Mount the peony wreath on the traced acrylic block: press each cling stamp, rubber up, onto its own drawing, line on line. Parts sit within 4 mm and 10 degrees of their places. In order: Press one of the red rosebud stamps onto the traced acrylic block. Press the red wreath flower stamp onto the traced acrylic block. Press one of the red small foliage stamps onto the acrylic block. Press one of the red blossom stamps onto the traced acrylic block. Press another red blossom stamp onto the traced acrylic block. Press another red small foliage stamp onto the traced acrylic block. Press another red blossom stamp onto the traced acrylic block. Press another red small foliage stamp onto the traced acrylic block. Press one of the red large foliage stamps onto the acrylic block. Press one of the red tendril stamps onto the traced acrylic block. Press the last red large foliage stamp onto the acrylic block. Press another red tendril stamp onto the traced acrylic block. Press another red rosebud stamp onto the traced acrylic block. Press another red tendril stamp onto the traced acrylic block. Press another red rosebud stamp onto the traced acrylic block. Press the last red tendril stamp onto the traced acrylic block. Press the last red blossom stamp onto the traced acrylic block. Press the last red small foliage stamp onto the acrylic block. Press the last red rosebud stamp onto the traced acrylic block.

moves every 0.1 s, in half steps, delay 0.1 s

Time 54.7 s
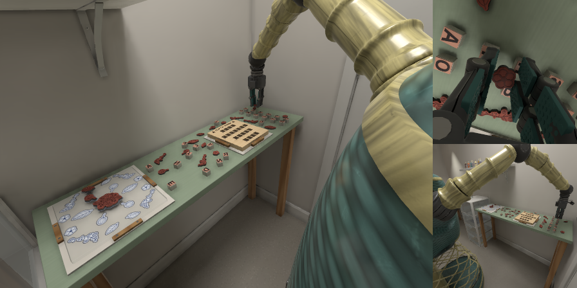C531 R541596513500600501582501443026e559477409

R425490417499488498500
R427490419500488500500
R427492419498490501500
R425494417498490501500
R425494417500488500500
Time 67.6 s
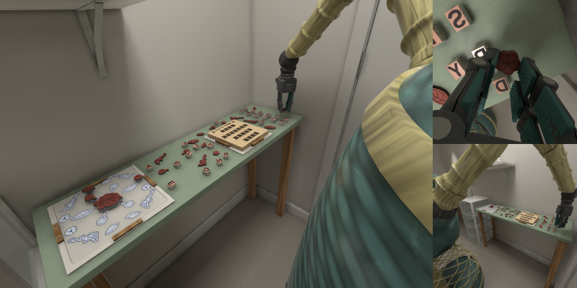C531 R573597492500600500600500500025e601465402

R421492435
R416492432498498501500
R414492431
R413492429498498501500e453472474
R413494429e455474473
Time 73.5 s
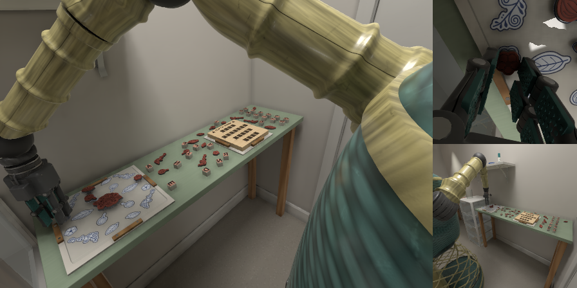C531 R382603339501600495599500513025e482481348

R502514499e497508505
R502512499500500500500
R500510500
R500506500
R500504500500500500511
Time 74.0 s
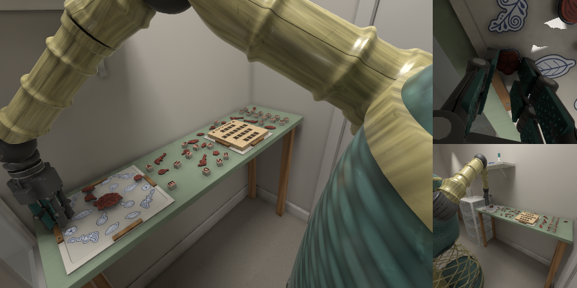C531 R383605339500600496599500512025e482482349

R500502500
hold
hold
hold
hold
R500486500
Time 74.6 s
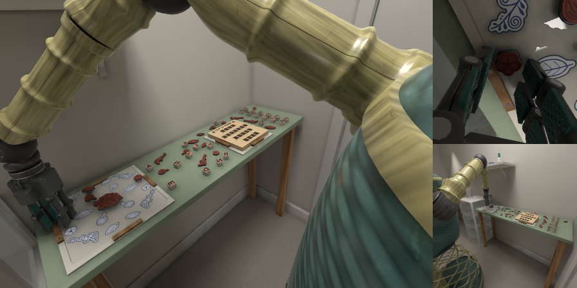C531 R382605339500600496599500512037e482482348

R501472502
R509462508500504500500
R518462518500506500493
R530472533500510500500
R543486548500514500500e535472528
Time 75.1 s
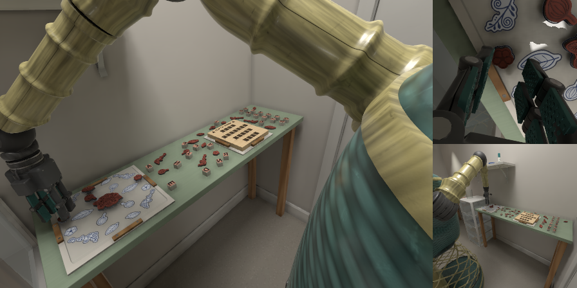C531 R385597342500600496600501509029e487475350

R557492563502514499500e541470536
R566492571501514498500
R571490575499514498500
R572490579500514500500
R573492581502514499500e555470539
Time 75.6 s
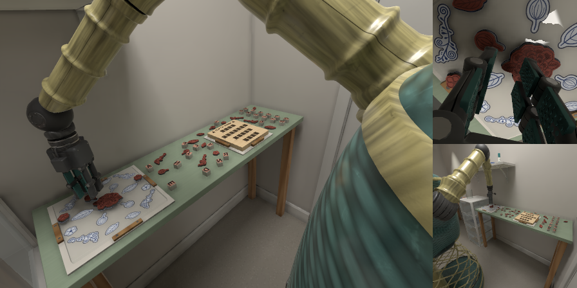C531 R402595360499600496600500495030e501466359

R573492581502514499500e555474539
R575494581501514498500e554476537
R575494581501514498500e554478535
R573496581502514499500e553482533
R572498579502516499500e552484531
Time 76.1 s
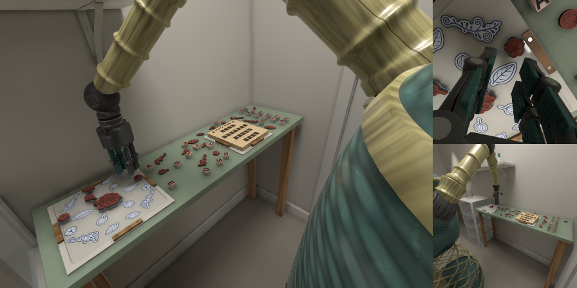C531 R423593383499600498598501482030e516460370

R574498579501516498500
R575500581501514498500
R573504581502514499500
R573504581502514499500e552496535
R575506581501514498500e552500537
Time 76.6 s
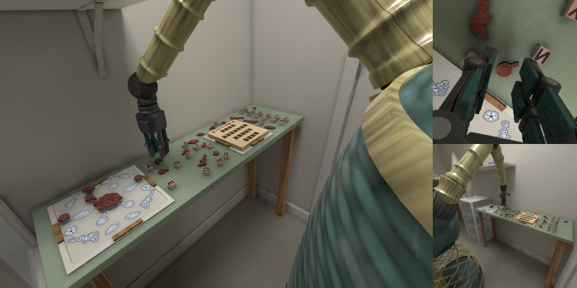C531 R443593405499600499595501468030e531457379

R575506581501514498500e547500533
R572508579502514499500e546502529
R572508577502514499500e546504529
R571508575501514498500e541506526
R563508569501514498500e534504524
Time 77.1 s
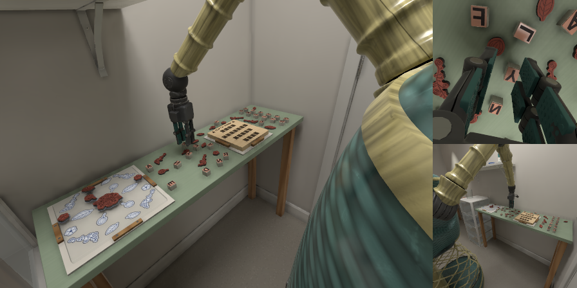C531 R464596427499600499590500455030e544458388

R551508556502514499500e526504518
R540504545502512499500e520504511
R527502530502510499500e512502507
R516502518
R509500508
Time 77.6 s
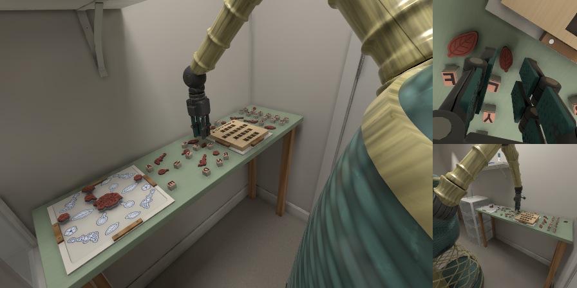C531 R475597440499600500584500446030e550459392

hold
hold
R499500498500502500500
hold
R499500498500500500494
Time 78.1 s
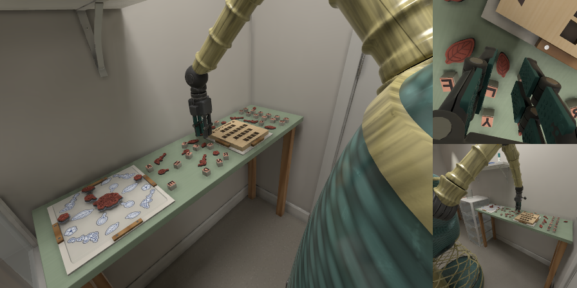C531 R476597440500600500584500445030e550459392

hold
hold
hold
R498502501
R496516501500496500500
R494530502500494500500
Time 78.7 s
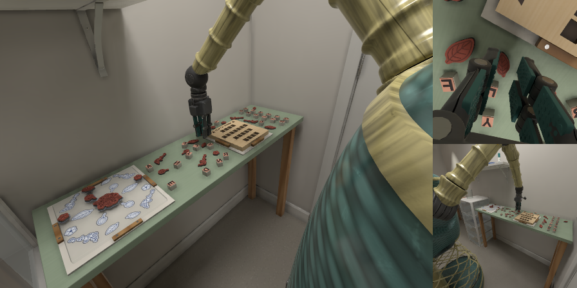C531 R476598440499600500584500446024e549460392

R496538501499496498500
R498536501500496500500
R498524499
R499514498
R503508497
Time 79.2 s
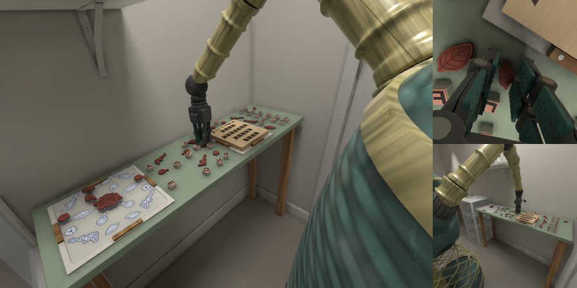C531 R475606441500600500586500449024e545464395

R503504497500500500506
hold
R502498499
hold
R499500498
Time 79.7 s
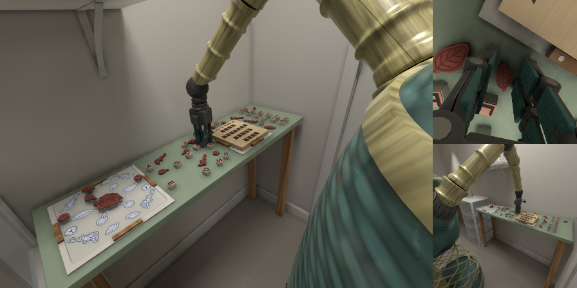C531 R476607440500600500586500449030e546464395

R499504498
R500510500
R500510500
R500506500
R499504498
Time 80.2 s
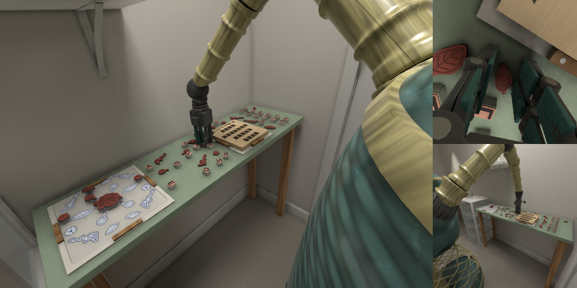C531 R476609440500600500586500449029e545465395

R499502498500500500470
Re502502501
R500498500
hold
hold
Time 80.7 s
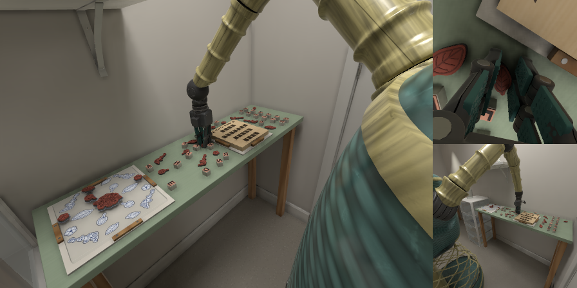C531 R476609440500600500586500449019e545465396

hold
R500486500
R499470498
R499456496e515478487
R496452493e515476485
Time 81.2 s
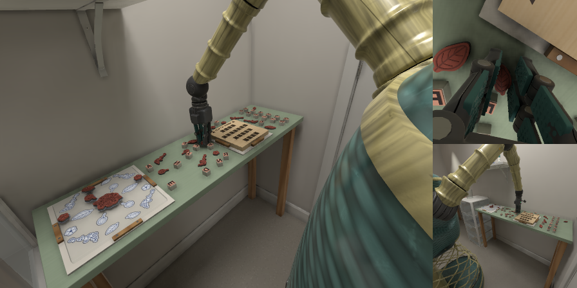C531 R476604440499600500586500449019e547462394

R488458480501502498500e504476478
R481466464501504498500e492476471
R472478446
R463484436500504500500
R456492427500504500500
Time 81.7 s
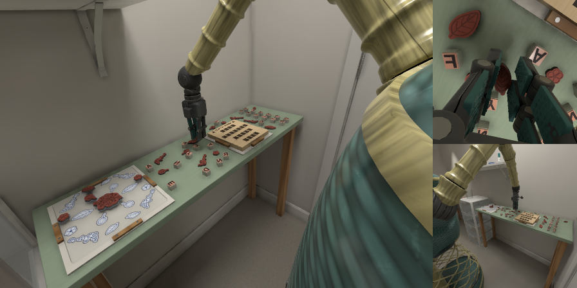C531 R470596429500600501584500446019e544455385

R453492424500504500500
R450492425500504500500e459486458
R444490427500504500500e459490460
R441494431500504500500e456494461
R438496435500504500500e452498462
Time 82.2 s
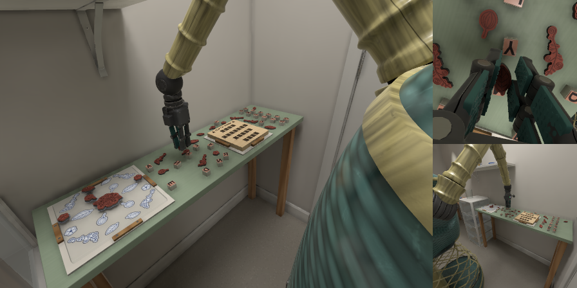C531 R455594409501600502582500443019e531452373

R433498440500504500500e450504462
R428500445500504500500e448510465
R424502451500504500500e445516468
R418504455500504500500e443520468
R415506458500504500500e440526471
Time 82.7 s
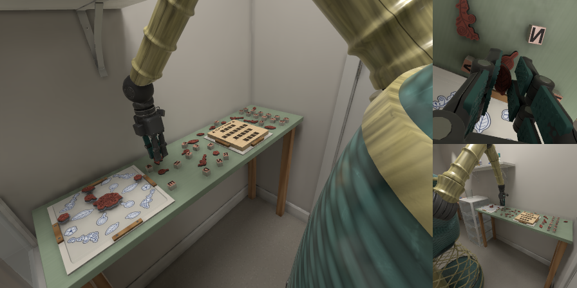C531 R435594394502600502580500440019e515455363

R410506461502504499500e440530473
R407508466
R404510469501504502500
R407510474501504502500
R415508478500504500500
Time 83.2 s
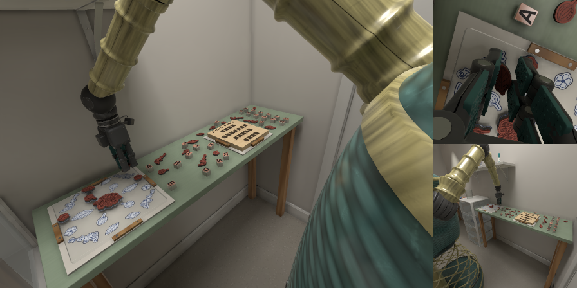C531 R409596385503600502578499437019e498466356

R427508483502504501500
R442508485
R462504490500502500500e478526496
R478500496500502500500e490516503
R489502499
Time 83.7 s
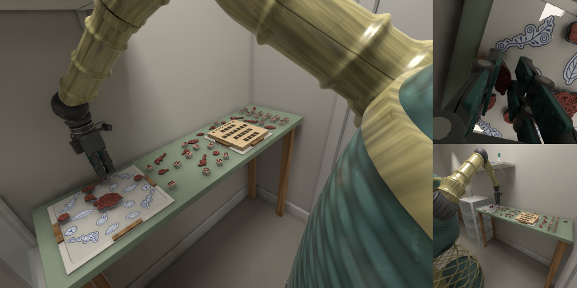C531 R395598382503600503576500435019e489475352

hold
hold
R502498499
hold
hold
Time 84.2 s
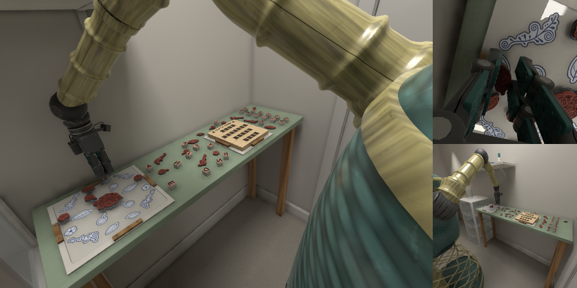C531 R395598382503600503576500435019e489475352

R498512501
R498526501
R498530501
R500524500
R500518500
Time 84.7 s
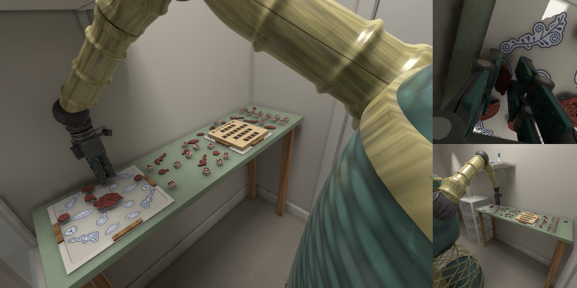C531 R394603382503600503576500435019e487478353

R500514500
R500512500
R502510499
R502506499
R500502500500500500511
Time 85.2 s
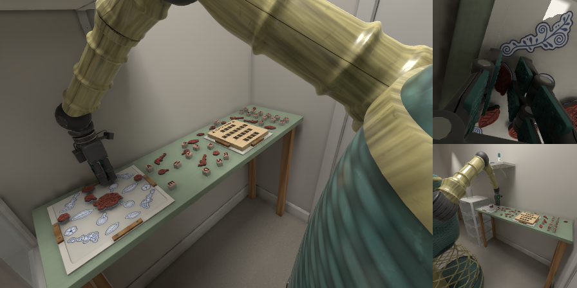C531 R394605382502600503576500435019e486479353

hold
hold
R500500500
hold
hold
R500486500
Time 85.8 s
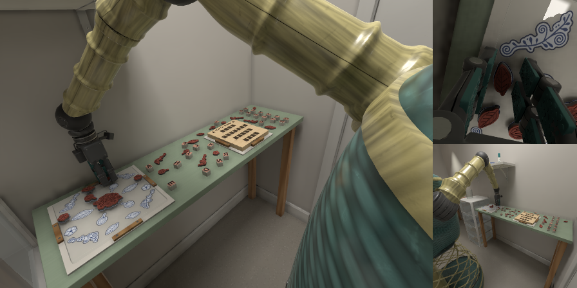C531 R394606382502600503576500435030e486479353

R502472501
R511462503
R523462508500500500507
R542474515e533466514
R560488522e540466522
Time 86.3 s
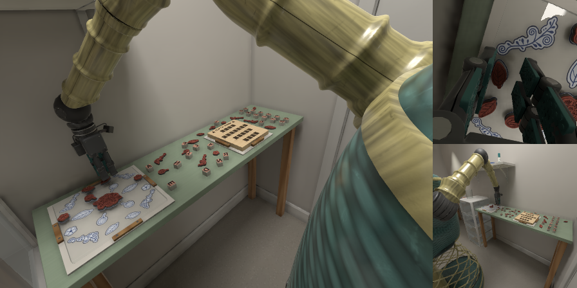C531 R398598384502600503576501435037e492472353

R577492530e548460524
R586492534e553458526
R592490538
R595492542
R593492542498500501500
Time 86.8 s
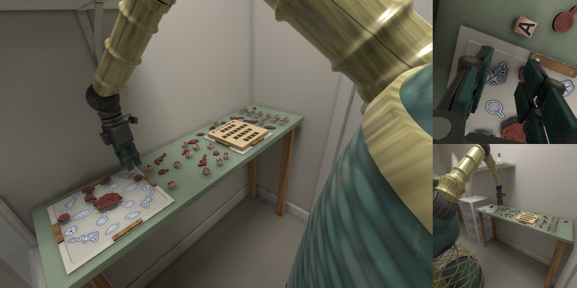C531 R420596393502600503576501435037e507460360

R592492545
R590492547e562476534
R588494552e562480536
R582496554e558484536
R578494557
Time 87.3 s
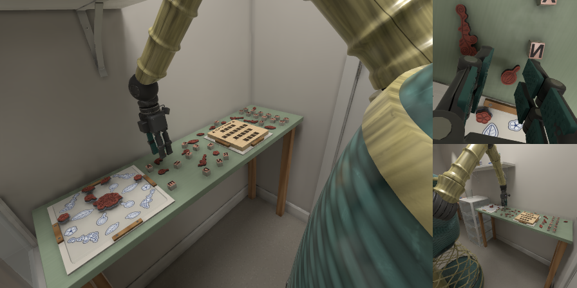C531 R446594406501600502576501435037e525453369

R575496560
R572498565
R569498568498502499500e555504540
R566498571e556508544
R561500576500500500500e549510542
